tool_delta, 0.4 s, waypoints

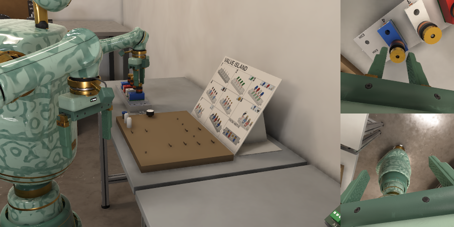R -177 338 728, 0 100 0, -55 0 -83, 110. L -134 429 1603, 0 100 0, 48 0 88, 36. Base. Camera 520, 1 34 94, 100 -3 0

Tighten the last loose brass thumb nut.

R500500500 L500500500500500392500 B500500500
